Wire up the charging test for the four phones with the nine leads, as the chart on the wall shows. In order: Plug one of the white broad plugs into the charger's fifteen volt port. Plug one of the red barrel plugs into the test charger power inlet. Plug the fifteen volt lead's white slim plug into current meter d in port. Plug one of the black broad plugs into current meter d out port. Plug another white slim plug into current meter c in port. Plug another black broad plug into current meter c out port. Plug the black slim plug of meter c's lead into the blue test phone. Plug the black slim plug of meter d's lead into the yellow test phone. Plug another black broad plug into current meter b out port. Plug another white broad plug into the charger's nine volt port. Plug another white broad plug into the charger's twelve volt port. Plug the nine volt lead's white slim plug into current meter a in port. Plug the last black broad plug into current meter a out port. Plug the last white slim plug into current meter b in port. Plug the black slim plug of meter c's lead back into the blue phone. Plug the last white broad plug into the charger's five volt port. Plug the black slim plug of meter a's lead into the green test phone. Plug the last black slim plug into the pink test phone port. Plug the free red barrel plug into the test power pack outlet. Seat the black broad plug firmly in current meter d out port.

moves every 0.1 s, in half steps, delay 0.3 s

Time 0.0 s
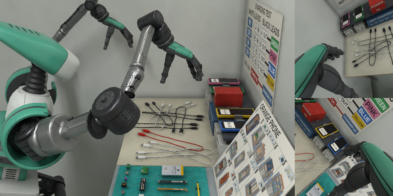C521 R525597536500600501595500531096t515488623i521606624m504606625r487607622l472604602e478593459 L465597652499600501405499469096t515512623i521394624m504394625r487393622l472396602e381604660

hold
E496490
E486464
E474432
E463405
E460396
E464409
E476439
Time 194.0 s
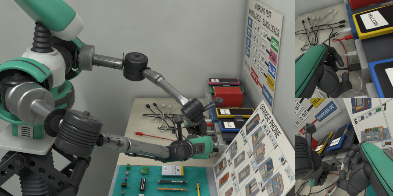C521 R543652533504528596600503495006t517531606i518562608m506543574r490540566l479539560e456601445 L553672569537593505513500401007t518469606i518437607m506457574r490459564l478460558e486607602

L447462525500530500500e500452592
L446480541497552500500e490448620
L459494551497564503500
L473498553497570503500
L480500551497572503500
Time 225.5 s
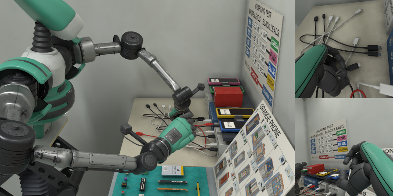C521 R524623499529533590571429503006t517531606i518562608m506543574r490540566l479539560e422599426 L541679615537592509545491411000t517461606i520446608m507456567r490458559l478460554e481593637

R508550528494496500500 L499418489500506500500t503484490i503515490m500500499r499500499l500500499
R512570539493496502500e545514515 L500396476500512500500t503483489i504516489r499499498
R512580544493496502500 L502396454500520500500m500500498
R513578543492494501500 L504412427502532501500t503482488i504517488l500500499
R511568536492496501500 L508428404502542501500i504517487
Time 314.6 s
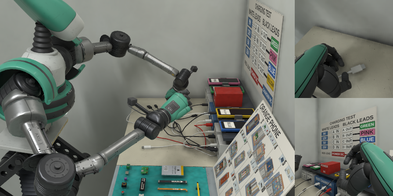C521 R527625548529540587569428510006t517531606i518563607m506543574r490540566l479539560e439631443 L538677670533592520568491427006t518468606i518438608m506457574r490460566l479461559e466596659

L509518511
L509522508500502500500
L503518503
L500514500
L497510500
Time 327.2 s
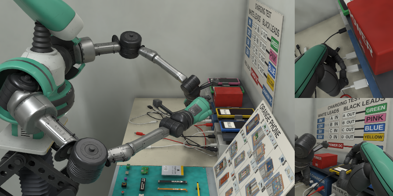C521 R548636561531548582570430514006t517531606i518563607m506543574r490540566l479539560e457629459 L556671616527596495501495400000t515460606i519446610m507455563r490456555l478458550e480593639

L512502495500496500500
L517498496498496499500
L520498496498496499500
L522498495
L522500495
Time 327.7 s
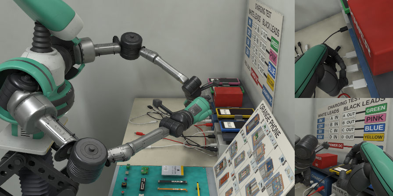C521 R548636561531548582570430514006t517531606i518563607m506543574r490540566l479539560e457629459 L556672616527596497506495400000t515460606i519446610m507455563r490456555l478458550e481594637

hold
L512498495
L504498495
L497498495
L495500496
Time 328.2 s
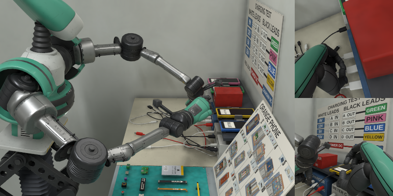C521 R548636561531548582570430514006t517531606i518563607m506543574r490540566l479539560e457629459 L558672616527596497509495401000t515457604i519448609m507455563r490456555l478458550e482595635

hold
Lt505484489i504518486
L498498499t504487492i503513490m500500501r500501501l500500501
hold
Lt504486491i503514489r500501501l500501501
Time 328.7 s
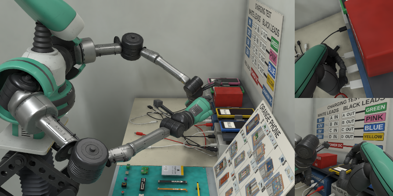C521 R548637561531548582571431514006t517531606i518563607m506543574r490540566l479539560e457628459 L558672615527596497508494400000t515457605i519450607m507455563r490456555l478458550e481594636

Lt505485491
hold
Lt504487491i503513489l501500500
Lt504491494i503509493m500499497r500499498l500499498
Lt503495496i501506495
Lt503498498i502503497m500500498
Lt502500499i501500498m500501501l500501500
Lt501506500i499494499m500502506r500500503l501502503
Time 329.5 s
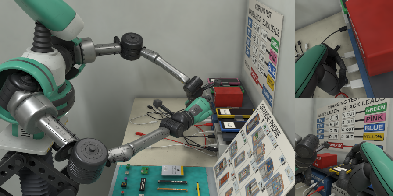C521 R548636561531548582571431514006t517531606i518563607m506543574r490540566l479539560e457629459 L557672615527596497508494400000t515457605i519450607m507455563r490457556l478459551e481594636

Lt501512503i498488501m500501507r500503508l501502507
Lt500513503i498487502m500501510r500502507l501502506
Li498491502m500501508r500501504
Lt500503500m500500506r500500502l500500502
Li499500500r500500502
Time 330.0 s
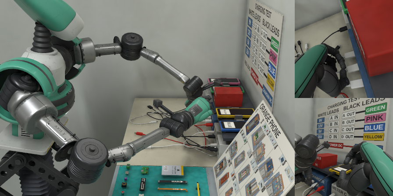C521 R548636561531548582571431514006t517531606i518563607m506543574r490540566l479539560e457629459 L557672615527596497508494400000t517463604i520444607m507456566r490458558l478460552e481594636

Lt500499500l500500502
L484484500t500499500r500500502
L462460502i500501499r500500502l501500502
R497492521497498495500 L439454519500484497500t501499500
R496482554490496484500 L422468542500460497500r500501501
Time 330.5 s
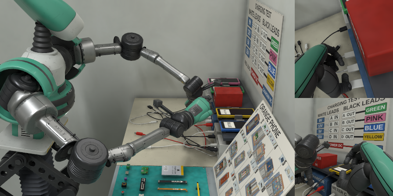C521 R548636561531548582571431514006t517531606i518563607m506543574r490540566l479539560e457629459 L557672615527596497508494400010t517471606i518436608m507456574r490459564l478461557e481594636

R496476588485492474500 L425486560500440497500t501498500i500501500
R496472610485492469500 L437496567500430497500
R504478622489494467500 L446500569501424496500t500499500
R518494623493494468500e537498608 L446500569502422494500
R528506621496496468500e537478616 L445502571504422495500
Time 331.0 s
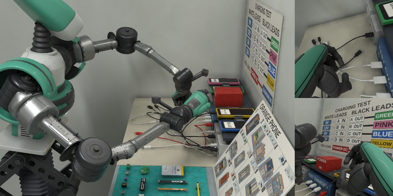C521 R548634571533550580562425521006t517531606i518563607m506543574r490540566l479539560e460631466 L542663623530595504532494406008t518470606i518437608m507456574r490460566l479461559e475590648

R532514619498496472500e533468628 L447502571503424497500
R529514601501498477500e522460624 L449516569503426497500
R522512579501500483500e510462608 L451544566504428498500
R516506546502502489500e502474575 L460558556504440498500
R507502516e500492534 L472560536503458500500
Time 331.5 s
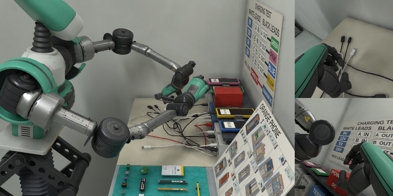C521 R553632603543544579537412529006t517531606i518563607m506543574r490540566l479539560e470627495 L527663642525594525585492448007t518469606i518437608m507456574r490460566l479461559e469592655

R503500500e499500507 L484540518503478500500
L495516506501492498500
hold
L499500502500500500500
hold
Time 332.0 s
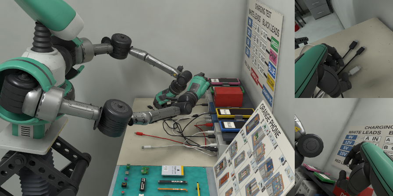C521 R557634615546539579529409528006t517531606i518563607m506543574r490540566l479539560e471622511 L518676655511592537599491492007t518469606i518437608m507456574r490460566l479461559e467599658

hold
L503504500499488510500
L509514502499470523500
L510520501499468526500
L507520498500482516500
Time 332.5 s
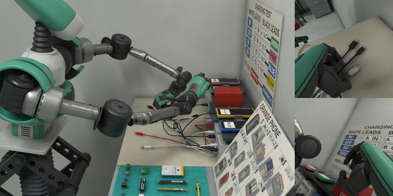C521 R557634615546540579529409528006t517531606i518563607m506543574r490540566l479539560e471622512 L518677656511592537599491493007t518469606i518437608m507456574r490460566l479461559e467599658

L501516498
L497512500
L499508502
Li499500500
hold
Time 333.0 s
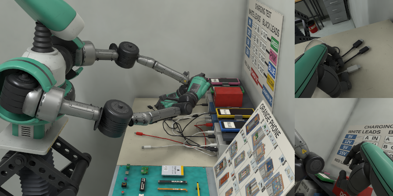C521 R557634615546540579530409528006t517531606i518563607m506543574r490540566l479539560e471622511 L519681656490593537599507511007t518469606i518437608m507456574r490460566l479461559e475606646

hold
hold
Lt500496501i501504501
hold
Lt500496500i501505500
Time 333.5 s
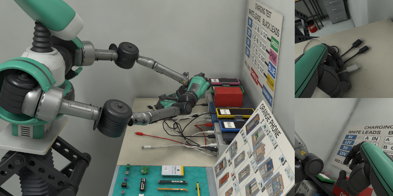C521 R557634615546540579529409528006t517531606i518563607m506543574r490540566l479539560e471622511 L518682656490593537599506511006t518468606i518437607m507456574r490460566l479461559e475606646

Li499499500
hold
Lt499499500
L500504500t500499500
Lt500498501
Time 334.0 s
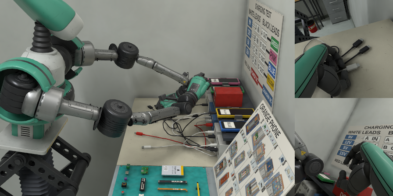C521 R557634615546539579529409528006t517531606i518563607m506543574r490540566l479539560e471622511 L518682656490593537599506511001t518464606i518440607m507456574r490460566l479461559e475606646

hold
Lt500498500
hold
hold
hold
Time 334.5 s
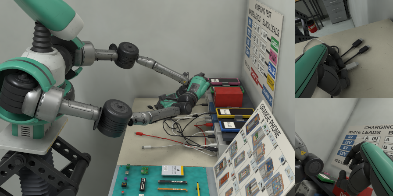C521 R557634615546540579529409528006t517531606i518563607m506543574r490540566l479539560e471622511 L518682656490593537599506511000t518462606i518439607m507456574r490460566l479461559e475606646

Lt500498500
hold
Lt500498501
Lt500497501
Lt500497500
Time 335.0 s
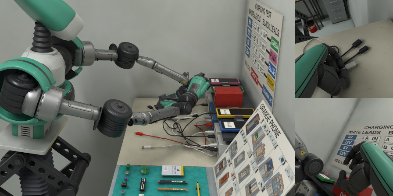C521 R557634615546540579529409528006t517531606i518563607m506543574r490540566l479539560e471622511 L518682656490593537599506511000t518460606i518439607m507456574r490460566l479461559e475606646

Lt500497500
Lt500497500
Lt500501500
Lt500495496i501506498m500501499r500500499l500500499
Lt502487490i503513493m500500497r500500497l500500497
Lt503481485i504518489
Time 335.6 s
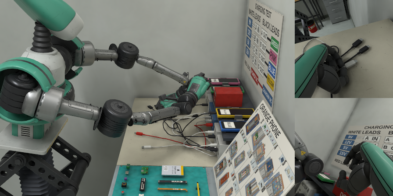C521 R557634615546540579529409528006t517531606i518563607m506543574r490540566l479539560e471622511 L518682656490593537599506511000t518456607i518439607m507456574r490460566l479461559e475606646

Lt503483487m500500497r500500497
Lm500500497r500500497l501499498
Lm500500497l501499498
Li503517491m500500497r500500497l501499498
Lm500500497r500500497l500500498
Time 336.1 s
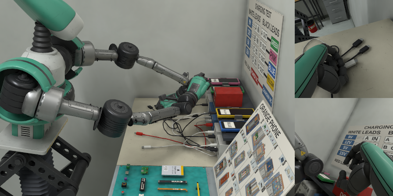C521 R557634615546540579529409528006t517531606i518563607m506543574r490540566l479539560e471622511 L518682656490592537599506511000t518454605i519440606m507456571r490460563l479461556e475606646

hold
Lm500500497r499499498l500500498
L499498502
L496492502t502483487i502517490m500500497r500499498l500499498
L493486502t502484488m500499498
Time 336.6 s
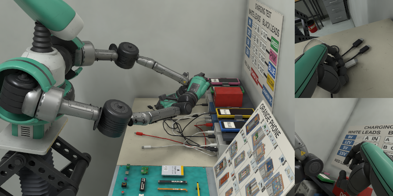C521 R557634614546539579529409528006t517531606i518563607m506543574r490540566l479539560e471622511 L518682656490593537599506511000t519455605i520441606m507456567r491460559l479460553e475606646

L492480501t501488492i501512494m500499498r500499498
L494482500t501492495i501508496m500499498l500499499
Li501507497r499499499
Lr499498500
Lt501492495
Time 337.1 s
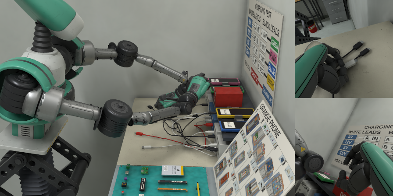C521 R557634615546540579530409528006t517531606i518563607m506543574r490540566l479539560e471622511 L517680656490593537599506511000t518455605i519441607m507455563r490459556l479459551e474604649

hold
L499484502500502500500
L502452504500506500500
L511434512500520500500e497454513
L525438529500544500500e497448510
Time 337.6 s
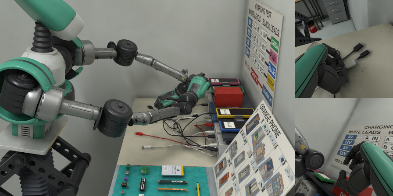C521 R557634615546540579530409528006t517531606i518563607m506543574r490540566l479539560e471622511 L517679656490593537599506511000t518455606i518441607m507455562r490457556l478458550e473604649

L537456542502562501500e495460509
L542480549502568501500t502491494i502509496m500500501e490474512
L541496551502570501500t502489492i502511494
L542500552502572501500t502487491i502513493
L542500552502572501500t502485489i502515491
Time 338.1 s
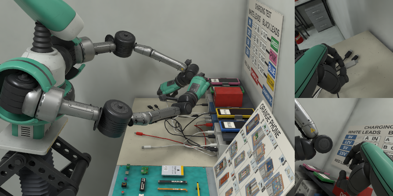C521 R557634615546539579529409528006t517531606i518563607m506543574r490540566l479539560e471622511 L522666662502593538598506482000t518455606i518441607m507455562r489457556l478458550e472594652

L542500552503572500500t503483488i503516491
L542502552503572500500t504481486i504518489e456500542
L545502552501572498500e451512545
L550508553501570498500e449518541
L558518552501570498500e467516527
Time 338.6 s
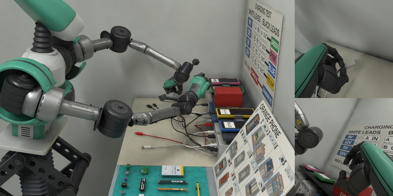C521 R557634615546540579529409528006t517531606i518563607m506543574r490540566l479539560e471622511 L535665675523593530566508426000t518455606i520441607m507455563r489457556l478458550e466590659

L562526545501562498500
L558530531501544498500
L543526518501526498500
L520514507501512498500
hold
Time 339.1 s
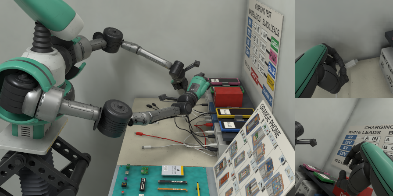C521 R557634615546540579529409528006t517531606i518563607m506543574r490540566l479539560e471622511 L550669687536593511510508401000t517455606i518442607m507455563r489457556l478458550e457594667

L499498502500500497500t504482486i504517489
Lt503486490i503513493m500500499r500500499
Lt502490494i502509496r500499499
Lt502491494i502508496
L503500500500500503500
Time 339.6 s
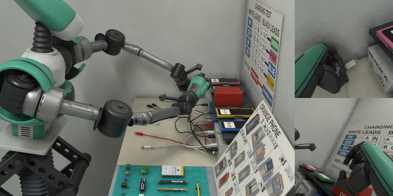C521 R557634615546540579529409528006t517531606i518563607m506543574r490540566l479539560e471622511 L555672689537592507498509400000t517455606i518442607m507455563r489457556l478458550e459595665

L510502495500500513500m500500501
L518504492497500519500
L520506488496502520500
L519504490497502516500
L519500493498500511500
